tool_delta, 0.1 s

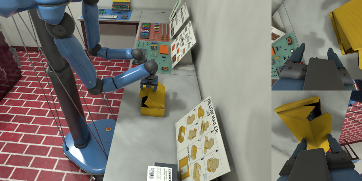R 78 812 935, -2 95 31, -99 -6 13, 74. L 111 861 1143, 46 88 15, -57 42 -71, 80. Base. Camera 1773, 0 66 75, 100 0 0

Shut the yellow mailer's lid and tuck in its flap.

R500500500500500500499 L518504507470505533501 B500500500
